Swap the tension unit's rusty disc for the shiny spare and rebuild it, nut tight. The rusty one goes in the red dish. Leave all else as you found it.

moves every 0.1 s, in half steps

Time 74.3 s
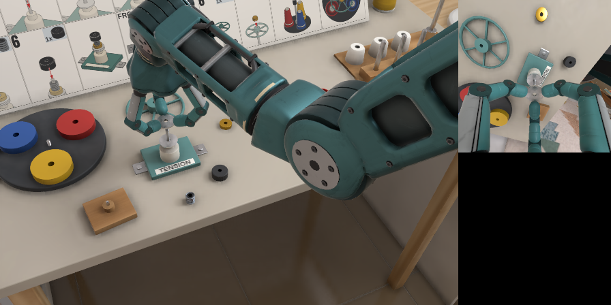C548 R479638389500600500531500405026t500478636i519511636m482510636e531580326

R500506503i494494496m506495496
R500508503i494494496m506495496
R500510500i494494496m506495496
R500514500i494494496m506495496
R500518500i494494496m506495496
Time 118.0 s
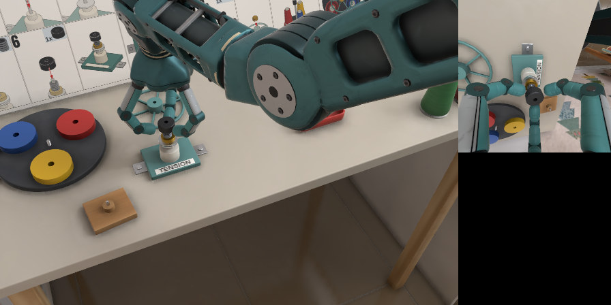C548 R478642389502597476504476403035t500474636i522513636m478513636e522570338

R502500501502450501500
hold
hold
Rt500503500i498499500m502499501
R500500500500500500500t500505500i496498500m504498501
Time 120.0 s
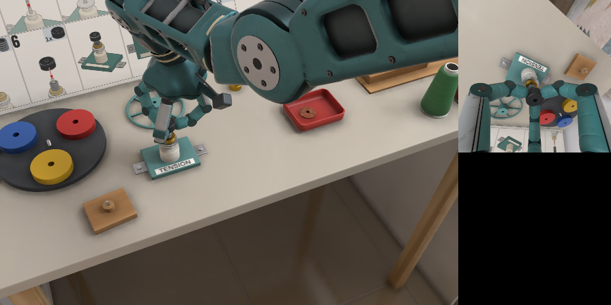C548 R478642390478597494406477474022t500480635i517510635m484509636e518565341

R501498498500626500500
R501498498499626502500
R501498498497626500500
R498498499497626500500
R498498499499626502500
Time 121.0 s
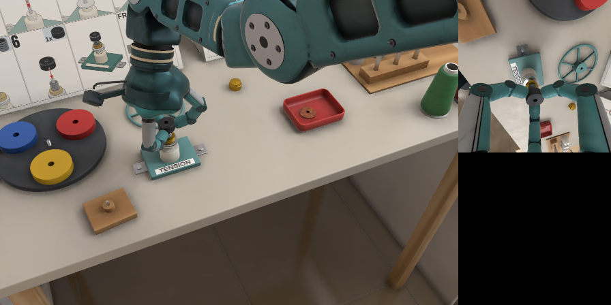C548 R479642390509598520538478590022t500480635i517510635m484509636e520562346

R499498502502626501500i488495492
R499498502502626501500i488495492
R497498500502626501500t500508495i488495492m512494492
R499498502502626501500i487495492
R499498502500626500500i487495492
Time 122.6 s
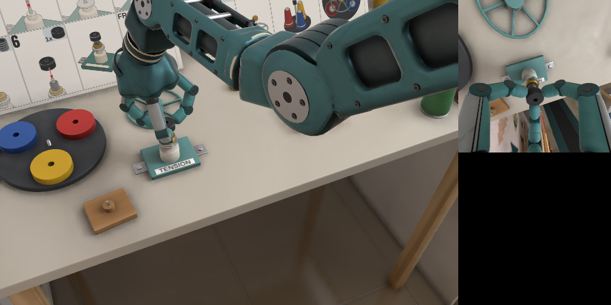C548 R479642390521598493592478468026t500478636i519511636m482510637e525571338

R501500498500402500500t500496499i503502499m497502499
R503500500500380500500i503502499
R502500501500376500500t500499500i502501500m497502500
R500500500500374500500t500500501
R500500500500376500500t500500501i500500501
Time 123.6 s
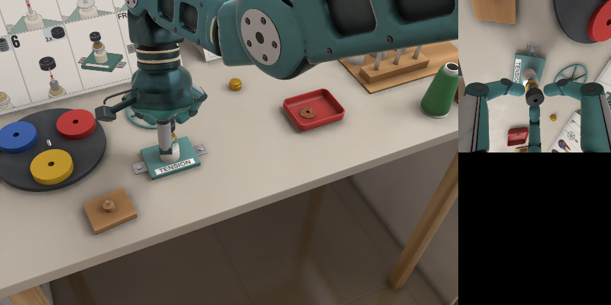C548 R479642391495597523481477595035t500474637i522513636m478513636e519561347

R498498499500378500500
R498500499501376498500
R498498499501376498500i501500500
R498498499501376498500
R500500497501376498500
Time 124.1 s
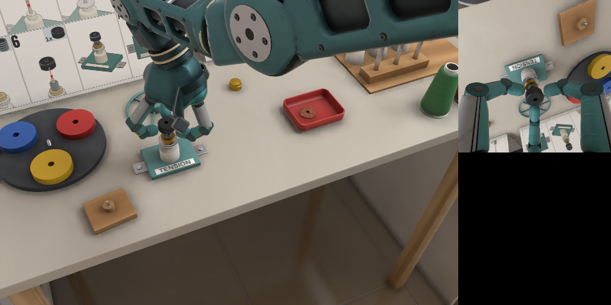C548 R478642390477597506406476526035t500474637i522513636m478513636e517560345

R500502497501376498500
R498500499500376500500
R500500500500376500500
R500500500503376500500
R501502498503376500500
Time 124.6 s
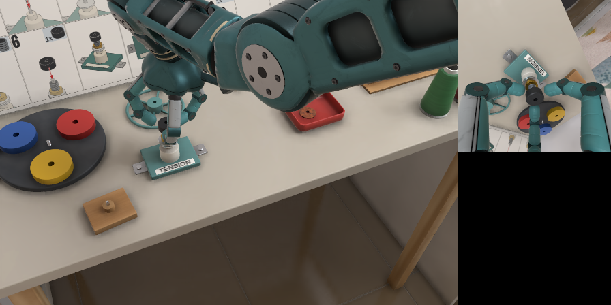C548 R478642390483597484427477435035t500474637i522513636m478513636e520567340

R501500498500376500500
R503500500500378500500
R502500501502386501500
R502502501502426501500
R502500501502470501500
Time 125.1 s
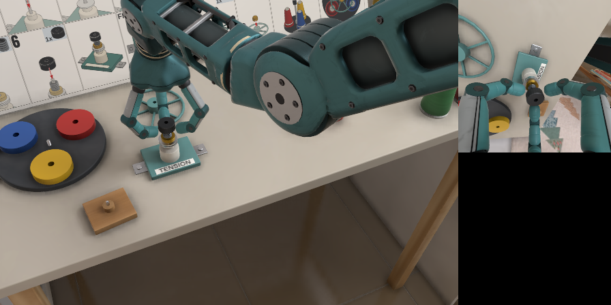C548 R479642389505597478523477405035t500474637i522513636m478513636e524571337

hold
hold
Rt500503500i498499500m502499500
Rt500505500i496498500m504498500
Rt500505500
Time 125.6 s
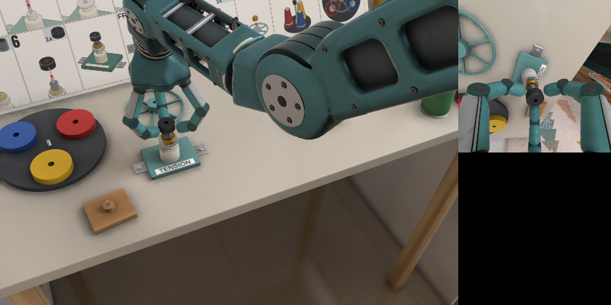C548 R479642389505597478525477406032t500476637i521512636m479512636e524572337

Rt500504500i496498500m504498500
Rt500503500i496498500m504498500
Rt500498500i496497500m500500499
Rt500502498i496498497m504497497
Rt500506495i491495493m509495493
R498500499500508500500
R498498499500550500500i493496495m509495495
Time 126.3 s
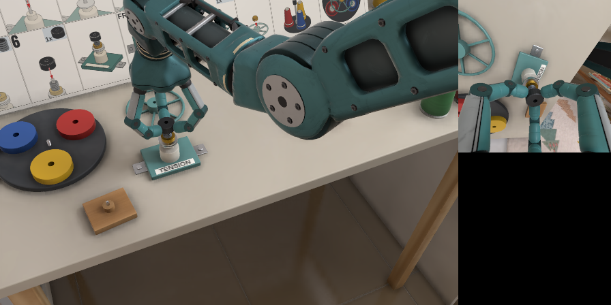C548 R479642389505597478523477405024t500480635i517510636m483510635e524572337

R498498499498594499500t500505498
R498498499498620499500t500505497i492495495
R498496499501626498500t500506497i491495494m509494494
R498498499501626498500t500507496i490494493m510493493
R498498499498626499500t500508496i489494493m511493493
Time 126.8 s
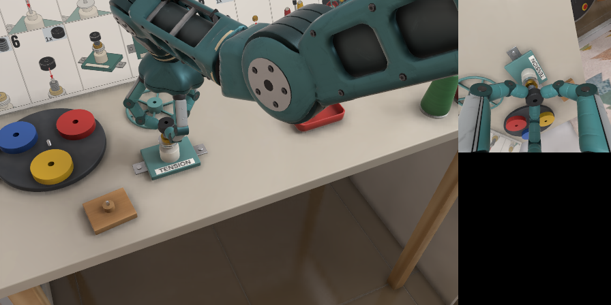C548 R478642389484597484434477428023t500480635i517510635m483510635e520568339

R498498499498626499500
R498498499498626499500
R498496499498626499500
R498496499498626499500
R498498499499626502500
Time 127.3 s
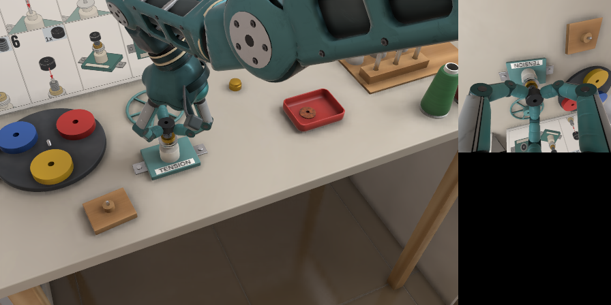C548 R478642390478597505404477517023t500480635i516509635m483510636e516560345

R498498499499626502500
R498496499499626502500
R498498499499626502500m511492492
R500498500499626502500
R500498500499626502500
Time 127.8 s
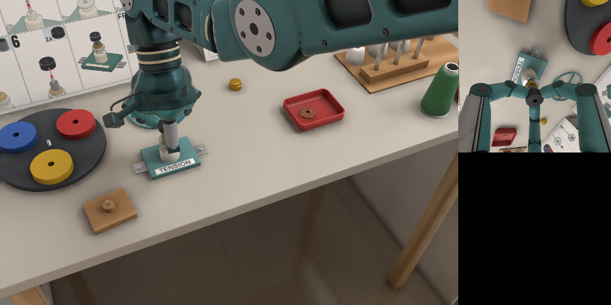C548 R479642390497597523485477596023t500480635i516509636m483510636e518560347

R500498500500626500500
R500498500500626500500t500507496i490493492m511492492
R500498500502624501500i490493492m511492491
R500498500502626501500i490493492m511492491
R498498499502626501500i490493492m511492491
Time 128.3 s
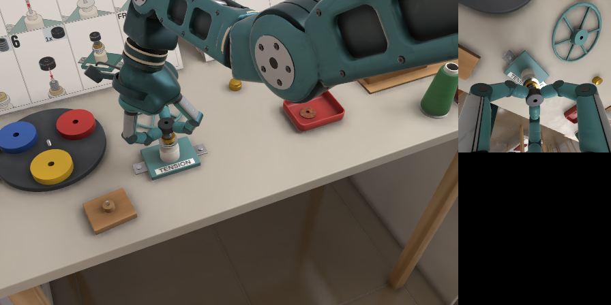C548 R479643390519597513580477555023t500480635i517510636m483510636e523567343

R498498499502626501500i490493492m511492492
R498498499502626501500i490493492m511492492
R498498499502616501500i490493492m511492492
R498498499502576501500i490493492m511492492
Ri490493492m511492492
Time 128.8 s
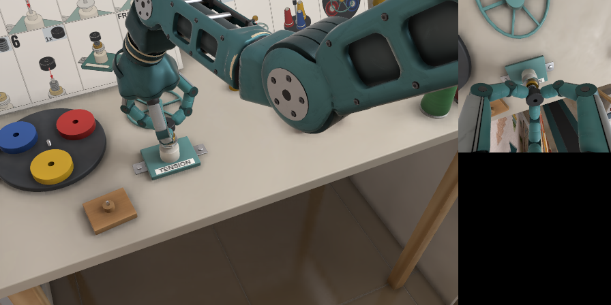C548 R479643390521597492592478467023t500480635i517510636m483510636e525572338

Ri489493492m511492492
Ri489493492m511492492
Rt500505497i492494494m508494494
Rt500502499i497498498m503498498
R498498499500494497500t500499500i501500500m499500500
R498498499500490497500t500499500
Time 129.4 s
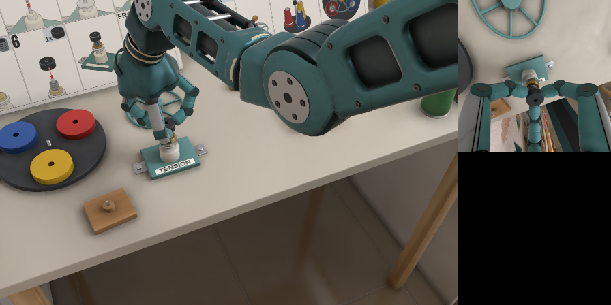C548 R479642390520598492590478463025t500479636i518511636m482511636e525572338

R498498499498478499500t500498500i501501500m499501500
R501500498498442499500t500497499i501501499m499501499
R501500498500404497500t500496500i502501499m497502500
R503500500501384498500t500497500i502501499
R501500498500382500500m498501500
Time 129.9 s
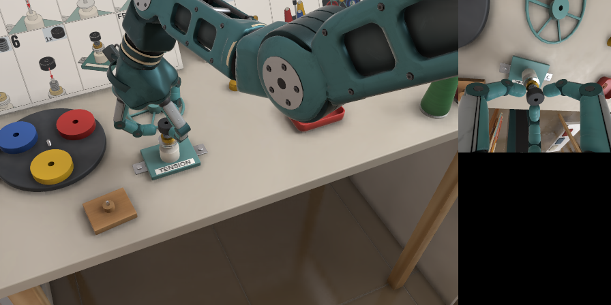C548 R479642390523597505595477519032t500475636i521512636m479512636e524569340

R503500500497380500500
R500500500498380499500
R499500502500380500500t500499501i501500501
R500500500500380500500m499501501
R500498500498382499500
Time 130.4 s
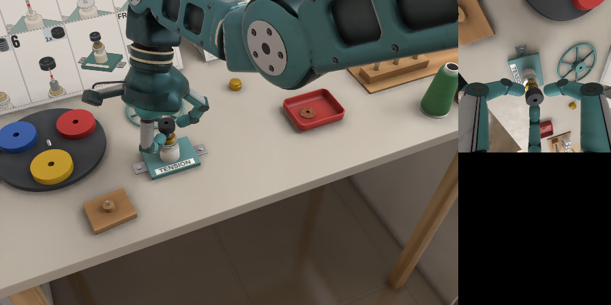C548 R479642390504597523519477595034t500474636i522513637m478513636e521563345

R500500500498382499500
R498500499498380499500
R498500499500380500500
R498498499500380500500
R500500500500380500500
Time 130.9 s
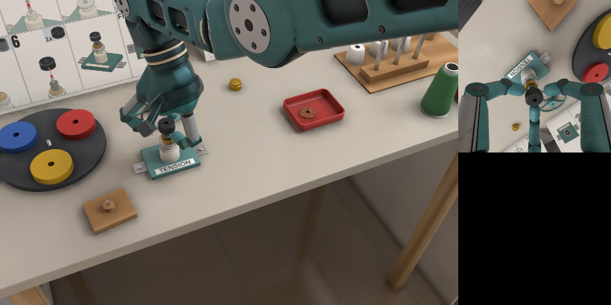C548 R478642390482597515426477563035t500474637i522513637m478513637e516559347

R500500497500380500500
R500500497501380498500
R498500499501382498500
R498500499501382498500
R500500500500380500500
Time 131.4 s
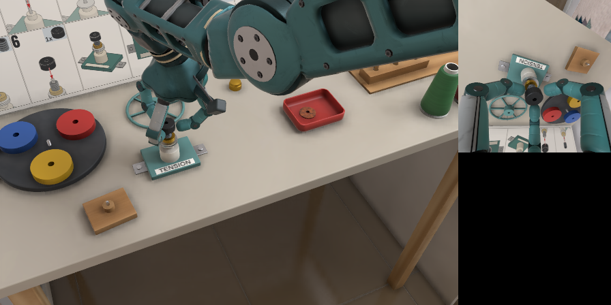C548 R478642389479597492409477466035t500474637i522513637m478513637e517563343

R501500498500380500500
R501500498500382500500
R501500498501382498500
R500500500502380501500
R500500500502380501500
